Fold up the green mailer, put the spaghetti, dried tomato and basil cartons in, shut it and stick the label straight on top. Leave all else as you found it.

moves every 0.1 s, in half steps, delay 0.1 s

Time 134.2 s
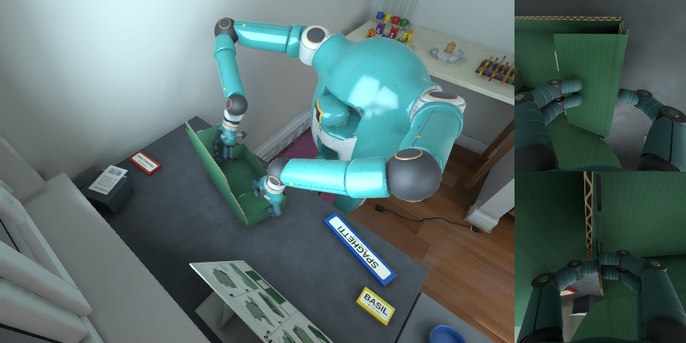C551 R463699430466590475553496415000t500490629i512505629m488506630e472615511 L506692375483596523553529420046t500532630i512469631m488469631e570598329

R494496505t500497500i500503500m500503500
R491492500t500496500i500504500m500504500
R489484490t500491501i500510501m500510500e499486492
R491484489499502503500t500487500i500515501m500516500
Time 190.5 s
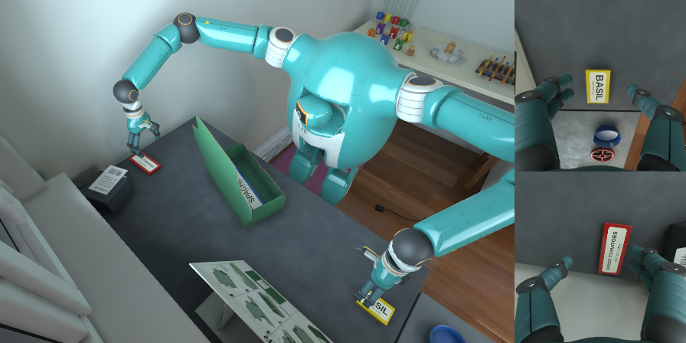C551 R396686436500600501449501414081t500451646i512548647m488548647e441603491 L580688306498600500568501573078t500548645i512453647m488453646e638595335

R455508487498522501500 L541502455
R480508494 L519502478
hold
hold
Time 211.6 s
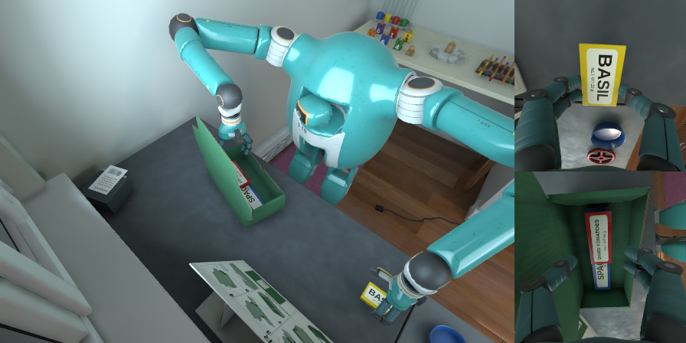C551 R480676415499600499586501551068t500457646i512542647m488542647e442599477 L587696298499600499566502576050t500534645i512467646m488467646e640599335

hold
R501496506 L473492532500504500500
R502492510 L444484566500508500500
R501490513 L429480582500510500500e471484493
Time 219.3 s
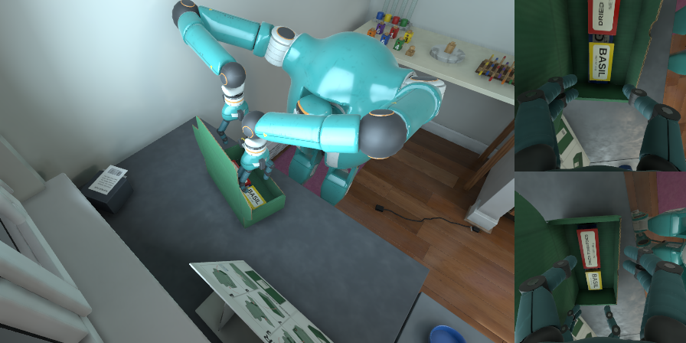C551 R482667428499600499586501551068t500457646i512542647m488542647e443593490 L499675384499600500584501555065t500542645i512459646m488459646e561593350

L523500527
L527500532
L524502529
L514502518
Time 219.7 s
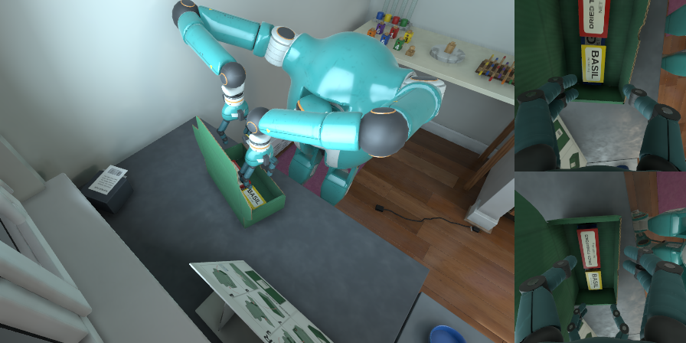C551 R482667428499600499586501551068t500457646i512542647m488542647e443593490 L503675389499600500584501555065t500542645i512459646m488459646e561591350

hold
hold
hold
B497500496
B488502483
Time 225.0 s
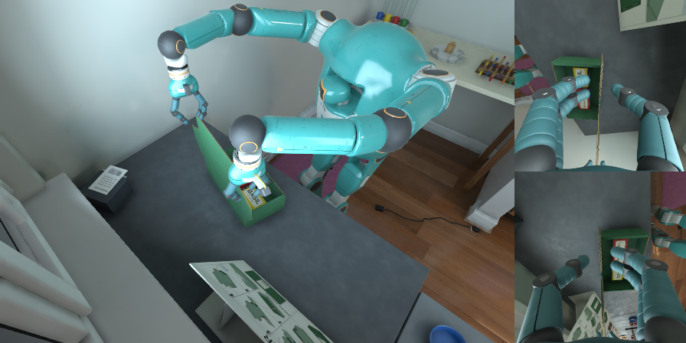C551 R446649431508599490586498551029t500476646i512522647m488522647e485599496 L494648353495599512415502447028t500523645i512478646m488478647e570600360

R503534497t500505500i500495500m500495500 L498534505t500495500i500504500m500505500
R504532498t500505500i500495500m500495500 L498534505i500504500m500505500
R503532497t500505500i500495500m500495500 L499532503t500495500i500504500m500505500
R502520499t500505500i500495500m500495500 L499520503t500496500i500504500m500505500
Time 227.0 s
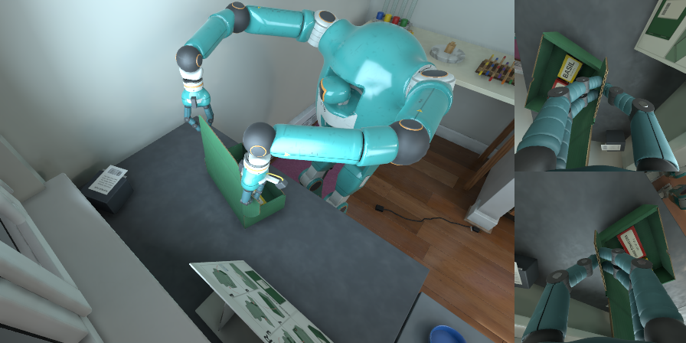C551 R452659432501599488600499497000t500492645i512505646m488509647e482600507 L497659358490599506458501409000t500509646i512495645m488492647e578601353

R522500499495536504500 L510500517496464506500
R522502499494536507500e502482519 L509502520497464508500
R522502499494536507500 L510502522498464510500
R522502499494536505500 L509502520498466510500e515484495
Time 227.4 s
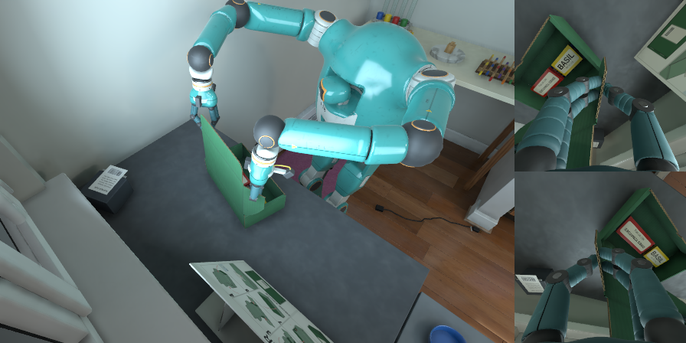C551 R456660432493599486596502471000t500491645i512505646m488508647e482597511 L499659361484599500484497401000t500509646i512495645m488493647e582600350

R522502499494536505500 L506502519498466510500
R519502498492536506500 L504502520500464509500
R518504496492536506500 L504504518501464508500
R517504495493536503500 L504504518500466509500
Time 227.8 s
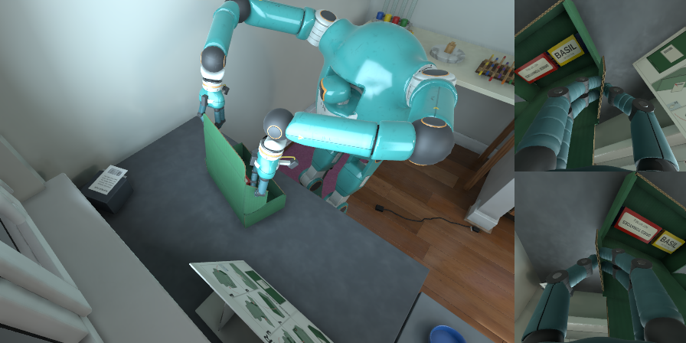C551 R460660432485598484584504446000t500491645i512505646m488508646e483595514 L501660365478597493511495401000t500509646i512495645m488493647e585597349

R517504495493536503500 L504504518500466509500
R517504495491534504500 L504504518500466511500
R515506495489534505500e502490499 L504506518500466511500
R518506496488534508500 L504506518501466513500e499490503
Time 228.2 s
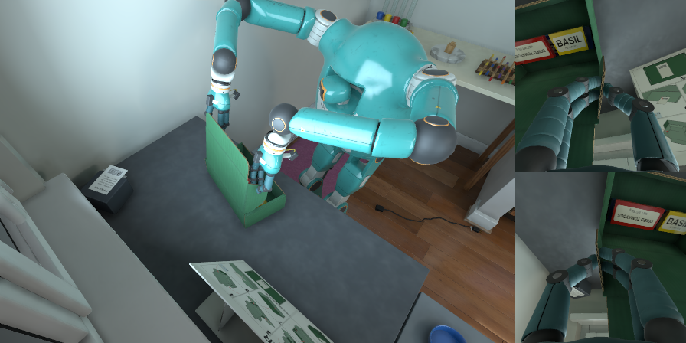C551 R464661431478596483567502426000t500491645i512506646m488507646e483594514 L502660368474596487536497407000t500509646i512495645m488493647e586596349

R519508498486532508500i500494498 L504508520499466513500
R520512500483528512500 L507510521497468519500
R524518505483524516500 L512514521495474522500
R526524510481516522500 L520520520490484526500m500510495
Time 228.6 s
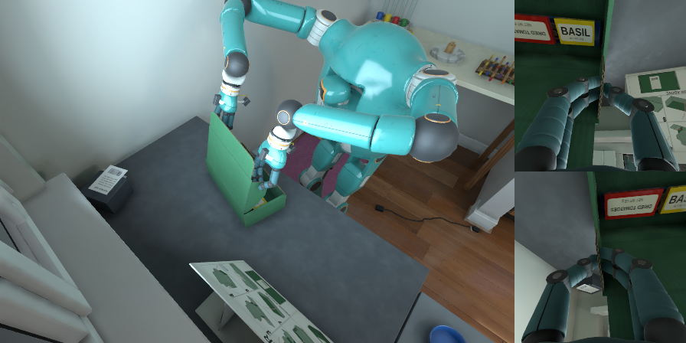C551 R467662431467592480548498412000t500491645i512506646m488507646e483592515 L503662371468593480558502419000t500509646i512494645m488493647e586595349

R525528513481510526500 L523526518486492528500
R526534515480504529500 L523532518483498530500
R524536515481502530500 L523534518481500530500
R522538514482500532500 L522536514482500532500
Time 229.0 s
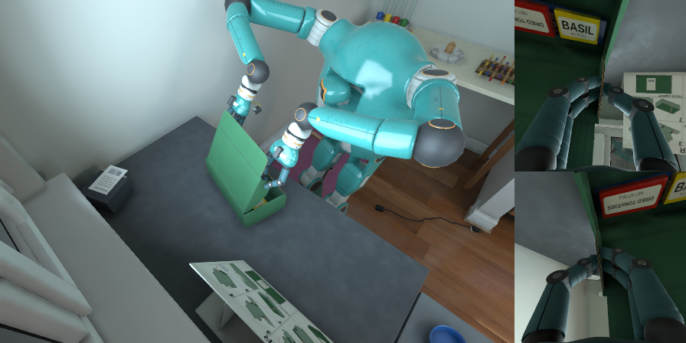C551 R473667433449581471541493409000t500492645i512506646m488507646e483595517 L508666375453582468564507423000t500509646i512494645m488493647e589597347

R520540511482500532500e491548484 L519536513482500532500
R518542512480500533500e492556477 L519538513479502531500
R517542510480500533500 L516538512479502531500
R515544509482498532500 L514540511479500531500e475568509
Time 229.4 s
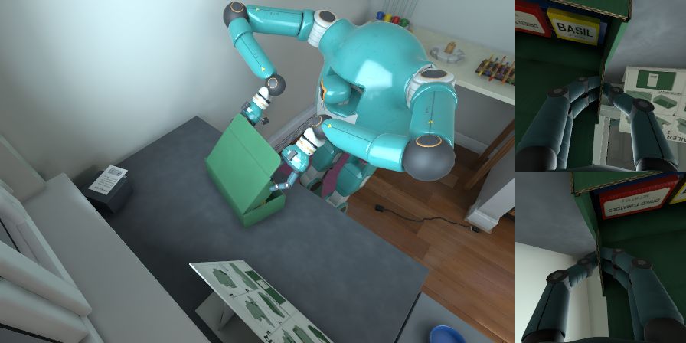C551 R477674436432562461543490410000t500492645i512506646m488507646e481604515 L513674378436564457561509422000t500509646i512494645m488493647e588607346

R512542508482498534500 L510540509479500531500e473570514
R510542507483498531500 L510542509479502531500e477574517
R509538505486500528500 L510542507480502529500
R503522503492500517500 L507528506487502519500
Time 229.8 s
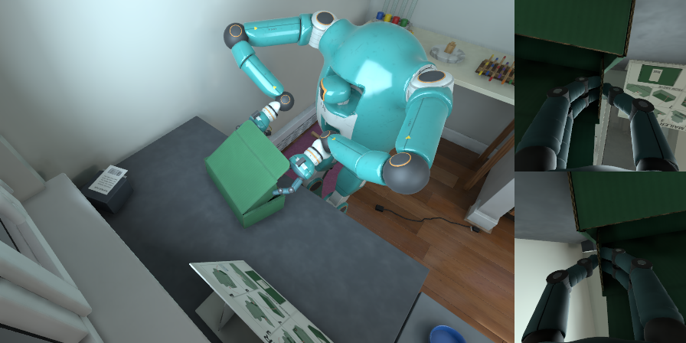C551 R480683438421540454546489412000t500492645i512506646m488507646e481620509 L515682380424541450559511420000t500509646i512494645m488493647e583622348

R500504500
R494482496508498492500 L497490497503500492500
R491470495516498482500 L493476494510500478500
R489464494518498477500 L490466493513502470500
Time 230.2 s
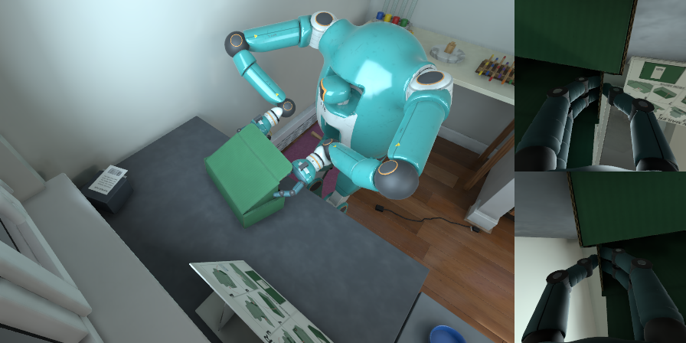C551 R480684438419536453547490412000t500492645i512506646m488507646e481623508 L516684380421533449557511419000t500509646i512494645m488493647e583627349

R489466494519498474500 L488468492514504468500
R488464492519498474500e501426522 L488466492515502469500
R488464492517498475500 L487468490516502471500e515430495
R485466491517498475500 L484468489516504471500
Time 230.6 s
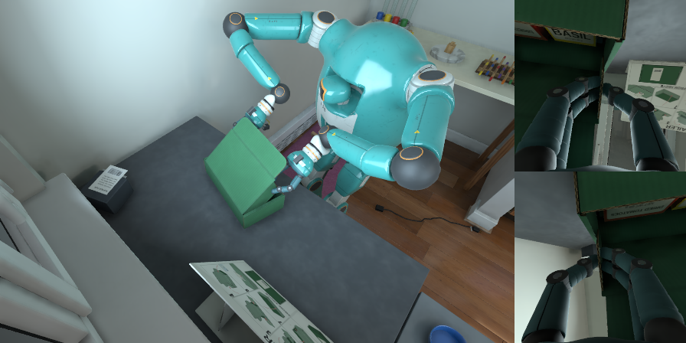C551 R478677437429556458547493412000t500492645i512506646m488507646e480608513 L514677378430554454558507419000t500509646i512494645m488493647e586613346

R483468490520498476500 L484468488513504470500
R481470491520498476500 L482470488513502470500
R483470490516498477500 L482472488515502474500
R490480493509498485500 L488480492511502484500
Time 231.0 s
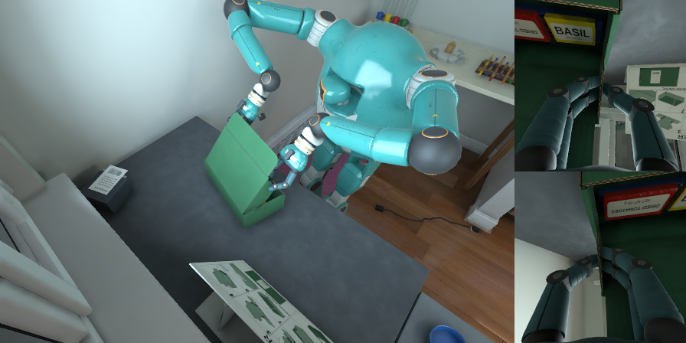C551 R475671435441573466547497412000t500492645i512506646m488507646e482596517 L511670376442573462558503418000t500509646i512494645m488493647e589600347

hold
R500500500
R500498500500500500500
hold
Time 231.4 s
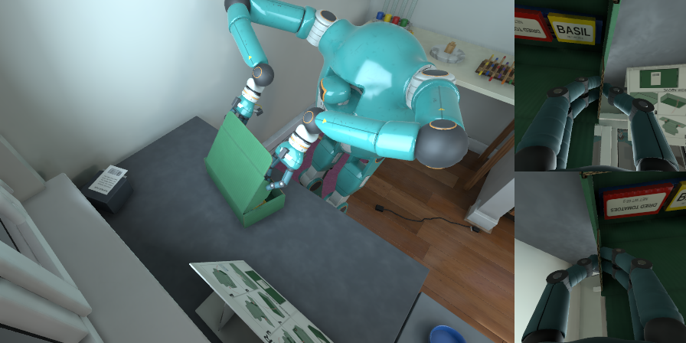C551 R473668434447578468548497412000t500492645i512506646m488507646e483593518 L509668375447578467557503418000t500509646i512494645m488493647e590596347

hold
Rt500510495i500495498m500492496 Lt500490495i500506498m500507497
Rt500504499i500498500m500497499 Lt500496498i500502499m500503499
Rt500499500i500501500m500501500 Lt500501500i500499500m500499500
Rt500498500i500502500m500502500 Lt500502500i500498500m500498500
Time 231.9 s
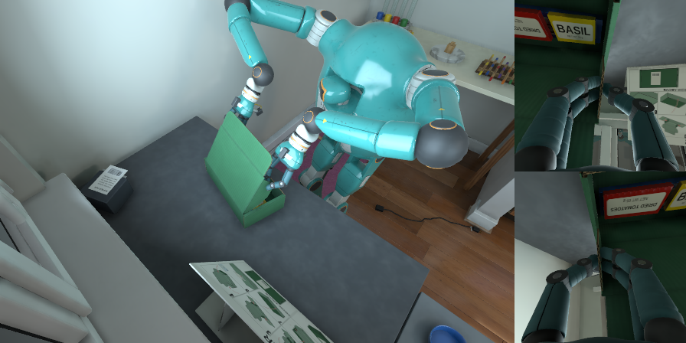C551 R473668434447578468548497412000t500491646i512507647m488507646e483593518 L509668375447578466557503418000t500509646i512494645m488493647e590596347

Rt500497500i500504500m500503500 Lt500503500i500496500m500497500
Rt500497499i500505500m500505500 Lt500503500i500495500m500496500
Rt500489499i500513500m500512500 Lt500511499i500487501m500487500
Rt500486499i500513500m500513500 Lt500514499i500487501m500487500
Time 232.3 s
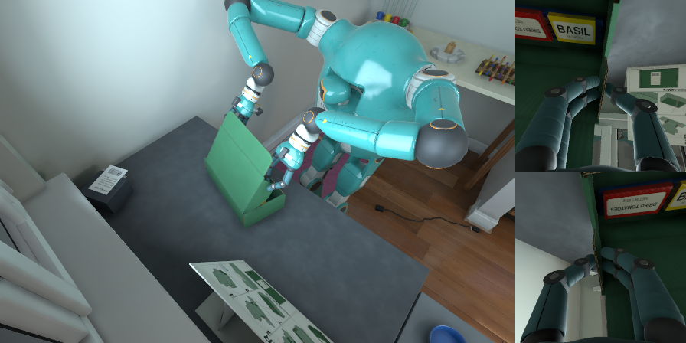C551 R473668434447578468548497412007t500486646i512510647m488510647e483593518 L509668376447578466557503418006t500513646i512491645m488490647e590596347

Rt500489499m500510500 Lt500511499
Rt500496500 Lt500504500
R500502500t500501500 Lt500499500
Li500499500
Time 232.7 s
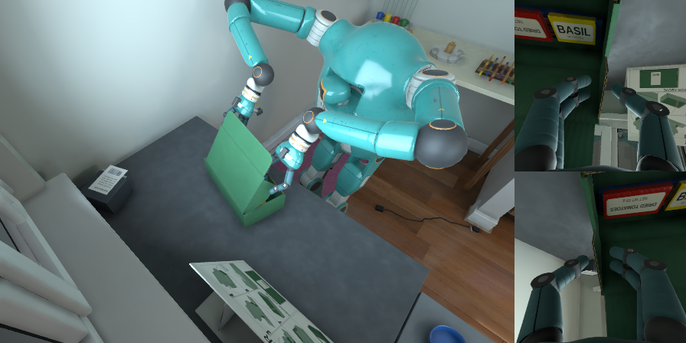C551 R473668434447578468548497412031t500474645i512522647m488522647e483593518 L509668376447578466557503418030t500526645i512479646m488478647e590597347

R500500500
R501498502 L501498502
R503496501 L503496503
R507490506 L509488505
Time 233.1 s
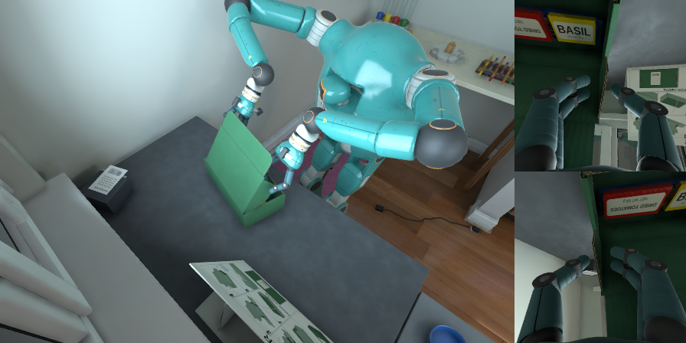C551 R474668435447578468548497412030t500476645i512523647m488523647e483593518 L510668376447578466557503418029t500524645i512478646m488477647e590596347

R512480508 L514482507
R520472511 L518472512
R524468514 L522468514
R519470513 L519470513
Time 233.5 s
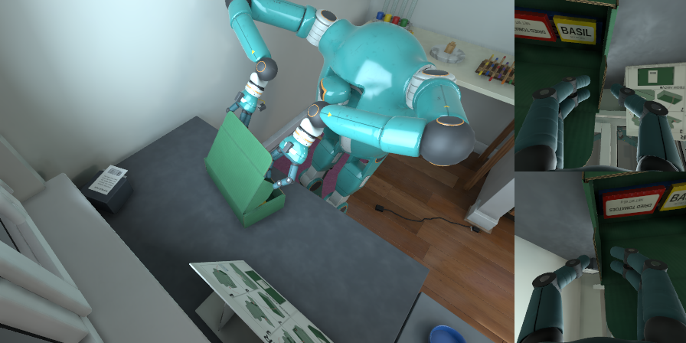C551 R477663436447578468548497412030t500476645i512523647m488523647e484591519 L513663378447578466557504418029t500524645i512478646m488477647e592594347

R515478509 L515478509
R508488503 L508488503
hold
hold
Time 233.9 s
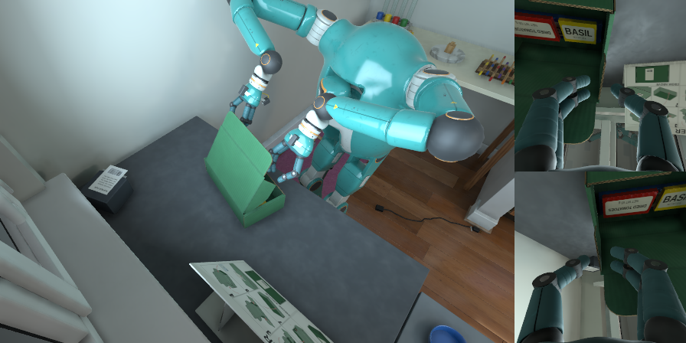C551 R479659438447578468548497412030t500476645i512523647m488523647e485588521 L515659379447578467557504418029t500524645i512478646m488477647e594591347

hold
R520484496512482508500e508476483 L534504498519494494500t500508500i500491500m500491499e538492492
R543470488525466517500 L563510489538486487500t500510500i500489500m500490499
R556460473529458522500 L549522458546482486500m500491500
R555466462531458521500 L514538428546484486500
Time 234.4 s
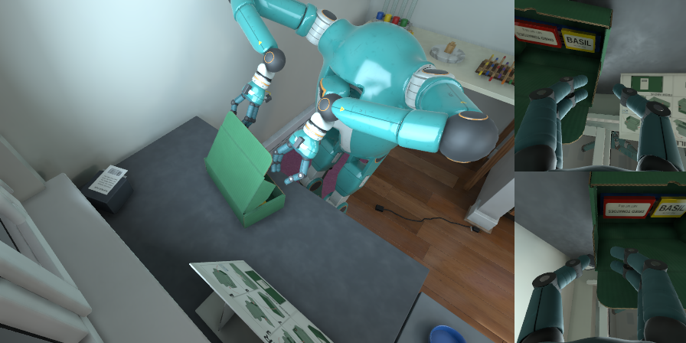C551 R483656437446578468558507419030t500476645i512523647m488523647e486583518 L522660379452584475561512422041t500530645i512472646m488472646e602590344

R551468453530458519500 L481542412539486489500
R551468447529458520500 L464542413533488490500
R550468441528460518500e537462426 L454544420531488491500
R549470437528462518500e542464427 L448546427529488491500
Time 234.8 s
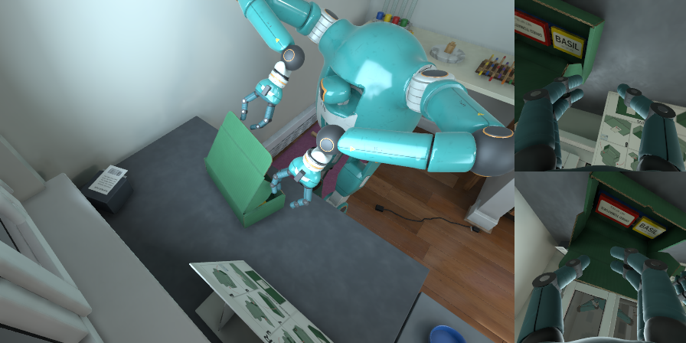C551 R495649427444576468577533446030t500476645i512523647m488523647e491576504 L521669362461592497571528435049t500534645i512467646m488467647e611596341

R547472433526460519500e544472428 L442550434527490492500
R543476430527460521500 L439554442529490491500
R536478434528460518500 L434554455529488491500
R532478435526462519500 L432554469529488491500
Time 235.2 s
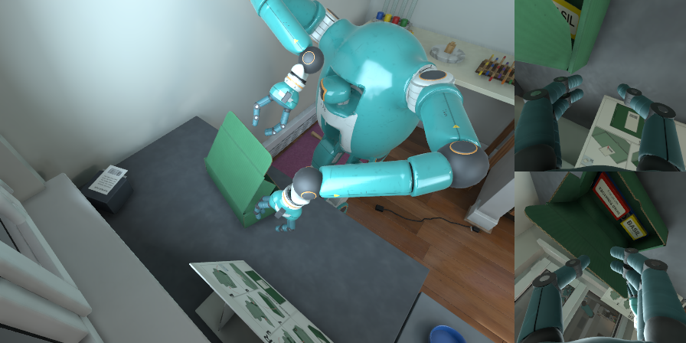C551 R505643413443575467582553478030t500476645i512523647m488523647e500569488 L509679348467593515578536448050t500534645i512467646m488467647e600607341

R527482438526460519500 L434558499529488491500
R522486440529458520500 L436558524531486491500
R513488446529458520500 L449550542527488492500
R506492454529458520500 L464540553521490493500
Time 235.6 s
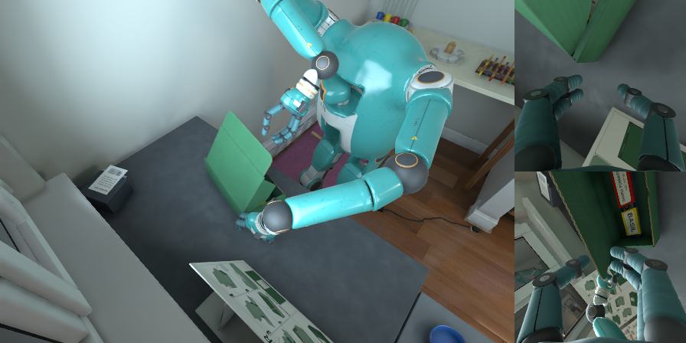C551 R511639399442574465575565514030t500476645i512523647m488523647e508568477 L495691348471590533584540464050t500534645i512467646m488467647e581622350

R500494471519470513500 L479524538512494497500
R500498489507488506500 L492508517e492500506
hold
R500500500
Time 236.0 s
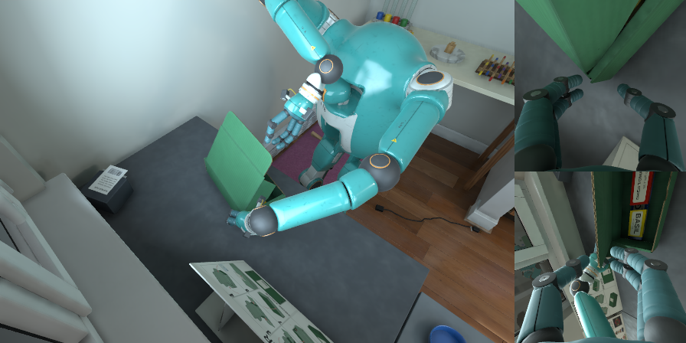C551 R512637392442573464563568538030t500476645i512523647m488523647e511568474 L490697356472587542587541472050t500534645i512467646m488467647e574628355

Rt500502500i500497500m500497500
R494506496t500504500i500495500m500495500 L502500499
R486514493501500497500t500504500i500495500m500495500e498506496 L505500502500498500500
R483518490t500504500i500495500m500495500 L509500505
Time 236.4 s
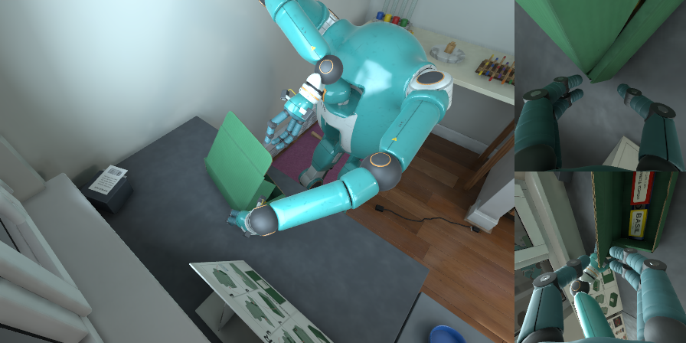C551 R511638392442573464563568538026t500478645i512521647m488521647e511569473 L490697356472587541587541472050t500534645i512467646m488467647e574627355

R483518490501500497500t500504500i500495500m500495500 L509500505
R483520490503500497500t500504500i500495500m500495500 L509500505
R483518490t500504500i500495500m500495500 L508500503
R489512494t500504500i500495500m500495500
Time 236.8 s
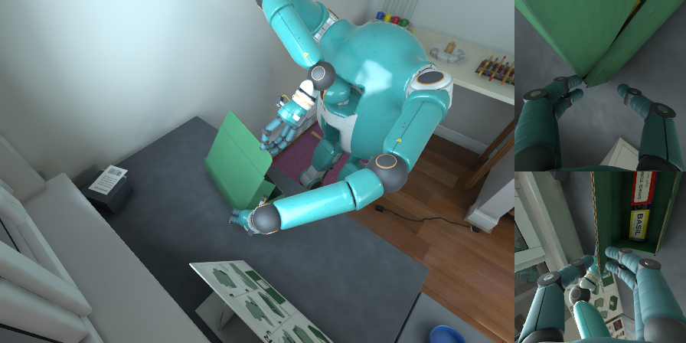C551 R508642390444575465564566539015t500483645i512515647m488515647e510571472 L492697357472587541587541473050t500534645i512467646m488467647e577627353

R497506497t500504500i500495500m500495500 L502500504
Rt500504500i500495500m500495500
Rt500504500i500495500m500495500
R501500502493498510500t500504501i500495500m500494500
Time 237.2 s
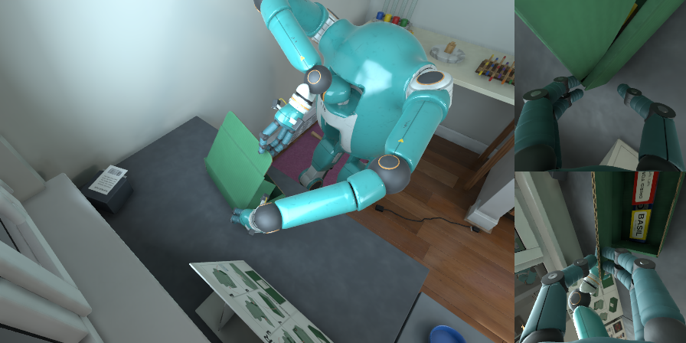C551 R506644389444575465564566539005t500487645i512509647m488510647e509573472 L492697358472587541587541473050t500534645i512467646m488467647e578626352

R503502501485498524500t500504501
R503504501481500530500t500506497i500495497m500495497 L500500500
R503506501480500533500t500514492i500489494m500490494
R503506501480500533500t500522487i500484491m500484491
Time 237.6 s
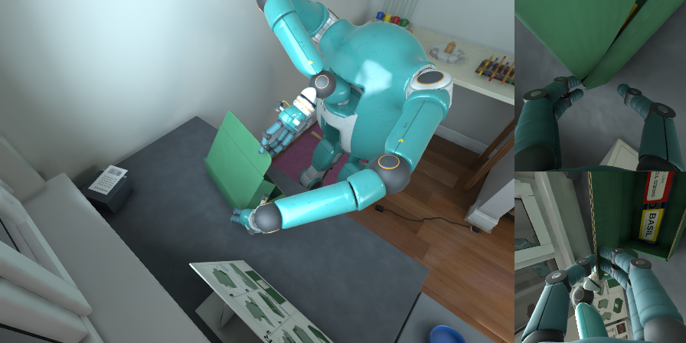C551 R506644389435563458554577533001t500489647i512507647m488507647e511572470 L492697357472587541587541473050t500534645i512467646m488467647e578626352

R503504501480500533500i500484492
R505506502479500531500
R509510505480500533500
R511514506480502533500e541526454
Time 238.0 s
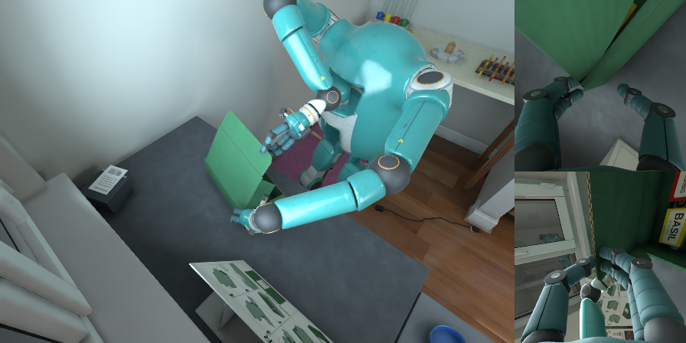C551 R507645389422540451534592521000t500489646i512506646m488506646e517574463 L492697357472587541587541473050t500534645i512467646m488467647e578626352

R512516508480500533500m500485493
R516520511483500525500
R519524513488500516500
R518528512494500511500
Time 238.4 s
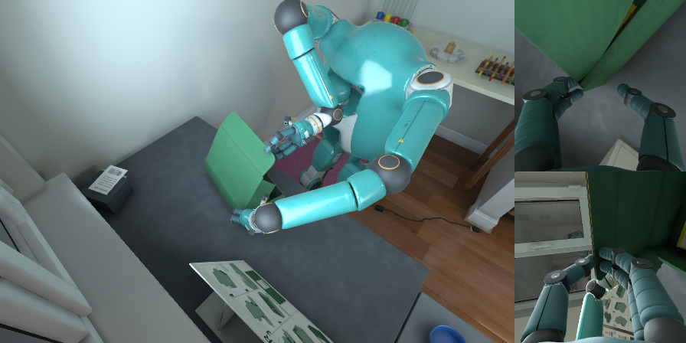C551 R510648391416516448514599508001t500488646i512506646m488506646e524581454 L492697357472587541587541473050t500534645i512466646m488467647e578626352

R516532511
R516532511 Li500501501
R513536510t500523487i500486494m500487494
R507540506
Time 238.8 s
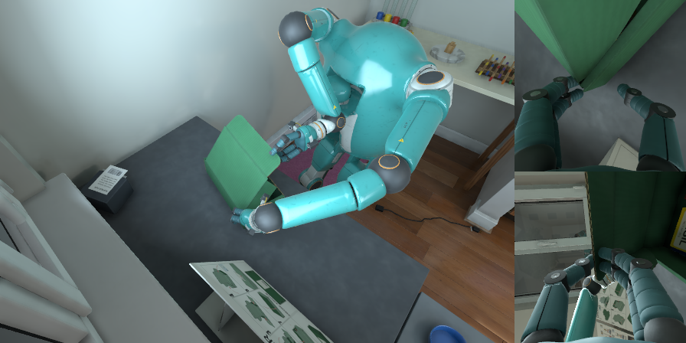C551 R514653394416511447509599505000t500489646i512505646m488505646e527587450 L492697357471587541587541473050t500534645i512466647m488467647e578626352

R501544502500500500500 Li500503500
R496546500
R494548496t500523488i500488494m500488494 Li500506499
R491536495 Li500508499
